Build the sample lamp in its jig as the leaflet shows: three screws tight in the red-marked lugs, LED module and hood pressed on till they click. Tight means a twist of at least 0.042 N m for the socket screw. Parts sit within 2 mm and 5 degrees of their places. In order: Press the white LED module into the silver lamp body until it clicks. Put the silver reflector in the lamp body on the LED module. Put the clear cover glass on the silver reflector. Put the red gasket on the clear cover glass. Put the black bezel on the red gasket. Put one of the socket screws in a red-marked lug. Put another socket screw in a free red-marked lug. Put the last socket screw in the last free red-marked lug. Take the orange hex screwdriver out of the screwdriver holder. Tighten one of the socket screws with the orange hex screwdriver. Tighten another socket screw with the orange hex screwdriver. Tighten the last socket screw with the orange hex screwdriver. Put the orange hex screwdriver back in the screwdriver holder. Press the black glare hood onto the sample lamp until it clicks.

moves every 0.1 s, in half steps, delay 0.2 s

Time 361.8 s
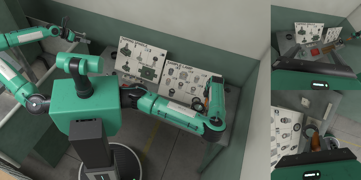C554 R611802445501600501497501400025e581727359 L412736526575559530554473420110e297691452

R496500494499608502500
R495500496499610502500e502500501
R496500498500608500500
R498500499500600500500e502500501
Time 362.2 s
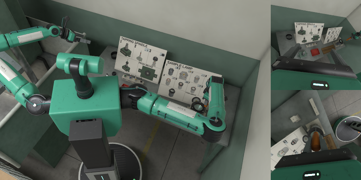C554 R611802444501600501424501435025e581726358 L412736526575559530554473420110e297691451

R497500497500564500500
R497500497500524500500
hold
R499500497
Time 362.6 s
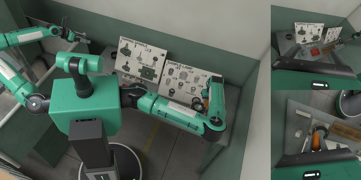C554 R611802444500600500400500497025e581726359 L412736526575559530554473420110e297690452

R499500497500498500500
R499494497500490500500
R499490497500476500500
R499490497500442500500e499502497
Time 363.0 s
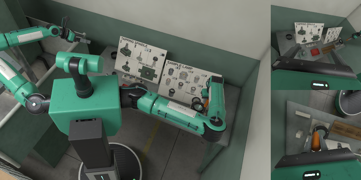C554 R611802444500600500400500498025e581726359 L412736526575559530554473420110e297690452

R499494497499408502500e500504500
R499496497499394502500
R499496497500392500500e500502500
R499496497500392500500
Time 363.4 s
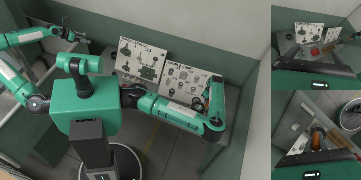C554 R611801444500600500414500449025e581726358 L412737526575559530554473420110e297691452

R499498497499394502500e501504503
R500498500499390502500
R500496500500390500500e502506501
R498496499500392500500
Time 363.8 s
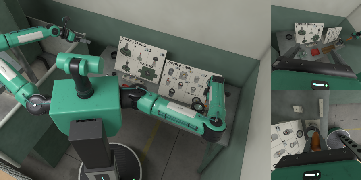C554 R611801444500600500479500402025e581726359 L412737526575559530554473420110e297691451

R498498499500392500500e501500503
R499500497499392502500e501506503
R499496497499392502500
R498496499499392502500e501502498
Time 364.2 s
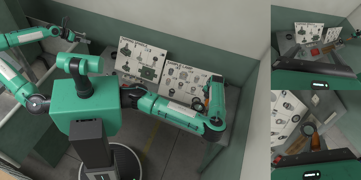C554 R611801445501600500558500418025e581726359 L412737526575559530554473420110e297691452

R496498498500390500500
R496498498499390502500e501504503
R496498498499392502500
R498496499499392502500e501504503
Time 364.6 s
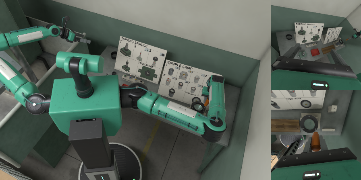C554 R611801445501600500599499487025e581727359 L412736526575559530554473420110e297690452

R498496499500390500500
R496498498500392500500e501502503
R497498497499392502500
R497498497499392502500e502502501
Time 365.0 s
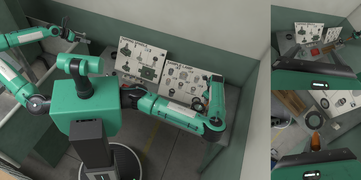C554 R611801445501600500577499564025e581727359 L412736526575559530554473420110e297692451

R497498497499392502500e501506498
R497498497499392502500
R497498497500390500500e499502497
R497496497500392500500
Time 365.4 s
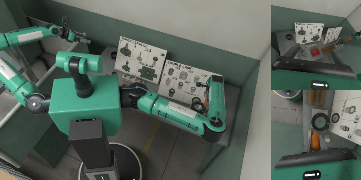C554 R611801445500600500506500600025e581727359 L412736526575559530554473420110e297690452

R497498497499400502500e501502503
R497496497500436500500
R499496497500478500500
hold
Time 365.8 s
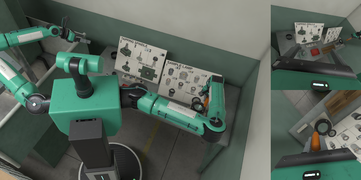C554 R611801445500600500436500576025e581727358 L412737526575559530554473420110e297691452

R498498499500500500500
hold
R497502497500508500500
R497508497500524500500
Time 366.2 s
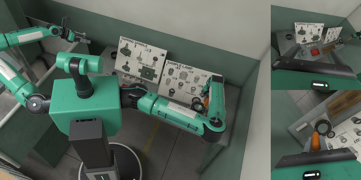C554 R611801445500600500433500574025e581727358 L412736526575559530554473420110e297691452

R498506499501558498500e502504505
R498500499501590498500
R498500499501604498500e501504498
R500500500503604499500
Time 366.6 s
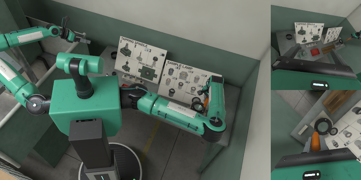C554 R611802445500600500459500591025e581727359 L412737526575559530554473420110e297691451

R501500498503580499500
R500500496500550500500e500504500
R499500497500538500500
R499500497500536500500
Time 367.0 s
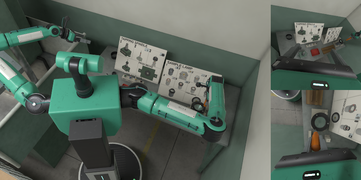C554 R611802445500600500524500597025e581727359 L412737526575559530554473420110e297690452

R499500497501536498500
R499500497501540498500e500500500
R499500497500566500500
R501500498500594500500e502504505
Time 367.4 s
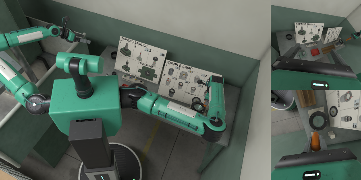C554 R611802445500600500550500587025e581727359 L412736526575559530554473420110e297691452

R501500498501606498500
R499500497502608496500e500502500
R501500498502608496500
R501500498501608498500e501506498
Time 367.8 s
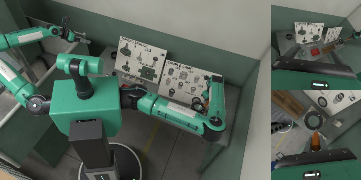C554 R611802445500600500594500534025e581727359 L412736526575559530554473420110e297692451

R500500496501608498500
R500500496501610498500
R498500495501610498500e500498500
R500500496501608498500
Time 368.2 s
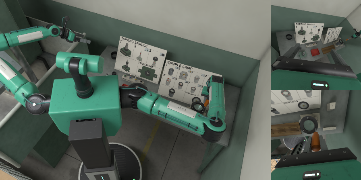C554 R611802445500600500589500455025e581728359 L412736526575559530554473420110e297690452

R500500496501608498500e500504500
R500500496501610498500
R498500495501610498500e500502500
R498500495500608500500
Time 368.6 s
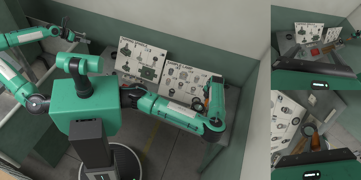C554 R611802445500600501527501404025e581727359 L412737526575559530554473420110e297691452

R498500495500608500500e502498505
R496500494497608501500e502502505
R495500496500608500500
R496500498500608500500e503502503
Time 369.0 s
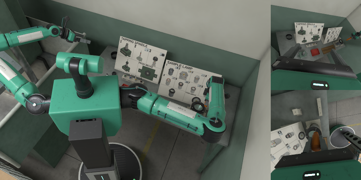C554 R611802444501600501448501415025e581727358 L412737526575559530554473420110e297691452

R496500498500610500500
R496500498500602500500e502498505
R497500497500564500500
hold
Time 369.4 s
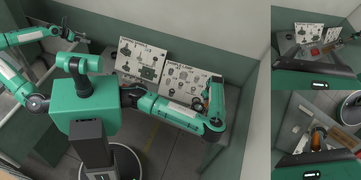C554 R611802444501600500402501480025e581727359 L412736526575559530554473420110e297690452

hold
R499500497500500500500
hold
hold
R499494497500490500500
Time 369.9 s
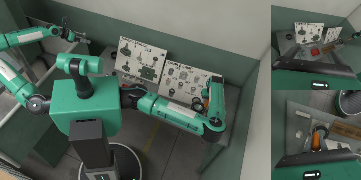C554 R611802444500600500400500498025e581727359 L412736526575559530554473420110e297691451

R499490497500476500500
R499490497500442500500e500500500
R497494497499408502500e500504496
R497496497499394502500
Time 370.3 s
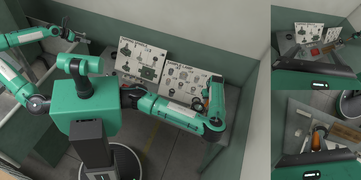C554 R611801444500600500401500484025e581727359 L413736526575559530554473420110e297692451

R501498498500392500500e502500505
R501498498500392500500
R499496497500392500500e499506497
R499496497500392500500
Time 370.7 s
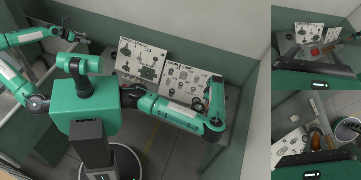C554 R611802444500600500442500419025e581727358 L412737526575559530554473420110e297691452

R499498497499392502500e501500503
R498498499499390502500e502502505
R497496501500392500500e502506505
R497496501502390501500
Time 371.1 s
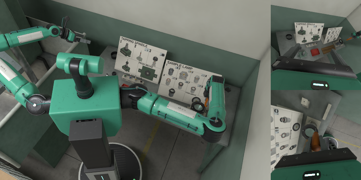C554 R611801444500600500519500402025e581727358 L412737526575559530554473420110e297691451

R499498497499390502500e501502498
R499498497499392502500
R498498499499392502500e502502501
R498498499500390500500
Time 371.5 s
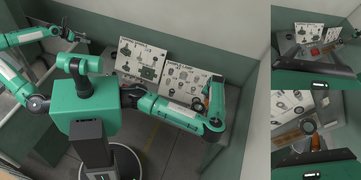C554 R611801445500600500585500448025e581728358 L412736526575559530554473420110e297691451

R498496499500392500500e500502500
R496498498500392500500
R496496498499392502500e501504503
R497496497499390502500
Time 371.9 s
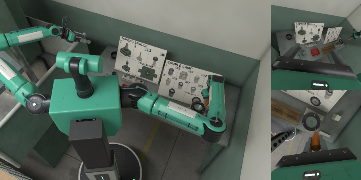C554 R611801445500600500596500527025e581727359 L412737526575559530554473420110e297691452

R497498497499390502500e501502503
R497498497500392500500e501504503
R496496498500392500500e500504500
R497496497500392500500
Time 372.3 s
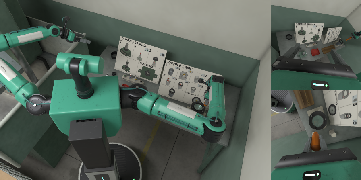C554 R611801445500600500545500589025e581727359 L412736526575559530554473420110e297691451

R497498497499392502500e501500503
R497498497499392502500e502506501
R497498497500398500500
R499498497498438499500
